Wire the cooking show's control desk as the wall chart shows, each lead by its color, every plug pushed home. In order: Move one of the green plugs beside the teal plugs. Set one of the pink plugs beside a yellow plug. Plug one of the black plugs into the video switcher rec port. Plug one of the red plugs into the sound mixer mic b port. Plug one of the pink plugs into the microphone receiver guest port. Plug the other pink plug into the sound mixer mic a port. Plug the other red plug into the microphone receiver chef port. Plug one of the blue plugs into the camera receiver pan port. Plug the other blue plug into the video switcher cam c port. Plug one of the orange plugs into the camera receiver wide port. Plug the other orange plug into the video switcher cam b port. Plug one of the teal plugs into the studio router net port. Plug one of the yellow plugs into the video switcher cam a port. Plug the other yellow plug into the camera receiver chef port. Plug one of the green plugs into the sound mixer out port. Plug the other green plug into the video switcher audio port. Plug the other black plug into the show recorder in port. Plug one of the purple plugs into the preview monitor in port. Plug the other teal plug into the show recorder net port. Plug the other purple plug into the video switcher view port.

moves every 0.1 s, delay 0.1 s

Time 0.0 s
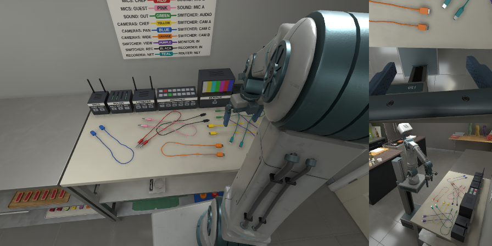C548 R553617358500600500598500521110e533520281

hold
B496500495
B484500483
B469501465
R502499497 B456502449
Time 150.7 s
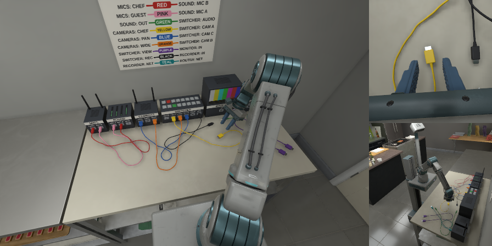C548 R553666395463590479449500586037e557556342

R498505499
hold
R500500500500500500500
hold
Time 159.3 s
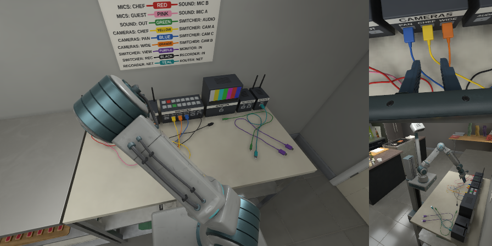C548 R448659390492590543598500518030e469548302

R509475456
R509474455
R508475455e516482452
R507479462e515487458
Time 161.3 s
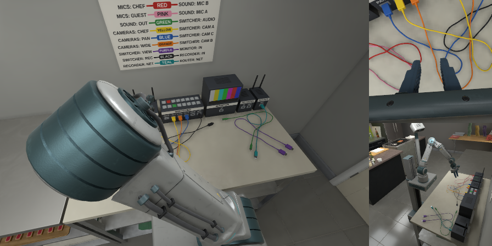C548 R463642367499592538599506488030e479534276

R526505522496524503500e495507523
R529506522496526504500e496507526
R532507522496528504500e497507529
R535507522496530504500e499508531
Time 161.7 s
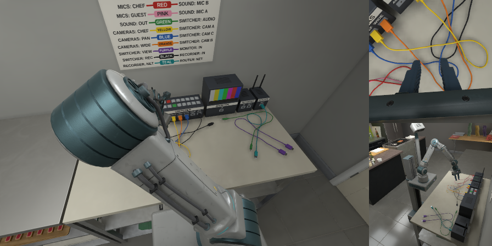C548 R474645377507595531587509452030e477537286

R538508522497532504500e502509533
R541509521497533504500e504509535
R544509519496534503500e507510537
R547510518496536503500e511511539
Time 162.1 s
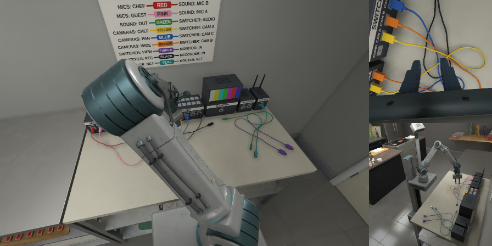C548 R491649386515597520554509416030e477541301

R550510516497537502500e514511539
R551510513497537502500e518511539
R552511510496538502500e522512538
R553511507496538501500e525513538
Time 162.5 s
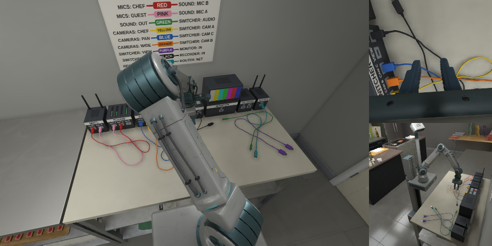C548 R512653393518598505500505400030e483546318

R554511504496538501500e528512536
R554511501496538500500e532512534
R553511498496537499500e535512531
R551511496496536499500e536512527
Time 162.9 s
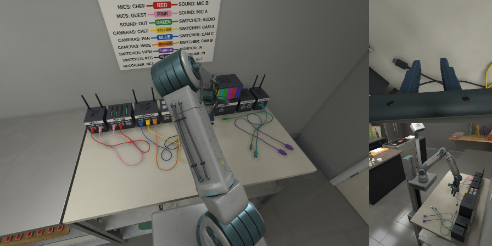C548 R536658395516598488446498416030e495552334

R550510493496536499500e537512525
R549509491495535499500e538512522
R546509489495532498500e539511518
R543509487495530498500e538510514
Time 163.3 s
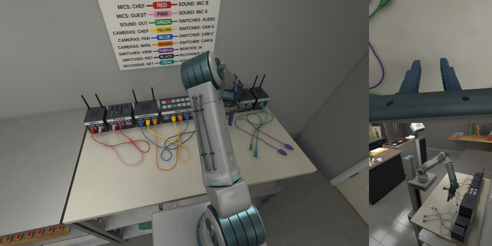C548 R557663392507596474410494456030e511557345

R539507486495529498500e537510512
R536507487495527498500e535510509
R533506487495524498500e533509507
R530505486496522499500e531508505
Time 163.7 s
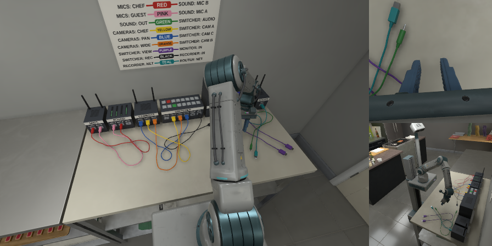C548 R574666387497594466400496497030e527561351

R527504487496520499500e528507503
R523504488496517499500e524507502
R518504490496514499500e520506501
R514503491497511499500e516504500
